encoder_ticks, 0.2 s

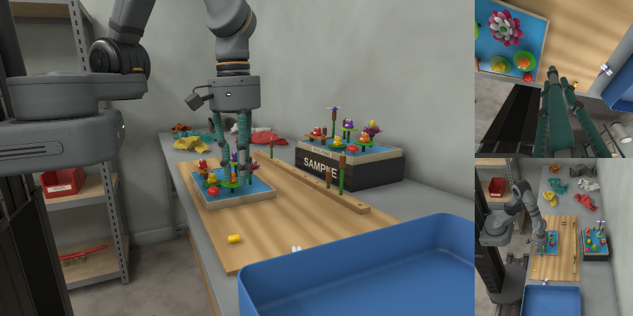R joints -43 88 25 128 -7 32 -113, 384 -96 98, 0 1 -100, 86 -51 0, 29. Torso joints 763. Base. Camera 220 -595 279, 30 92 -26, 95 -32 -5
1560,3046,2335,3500,1971,2409,758,29,763,0,0,2048

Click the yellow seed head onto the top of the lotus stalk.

1621,3082,2368,3508,1966,2363,557,29,763,0,0,2048
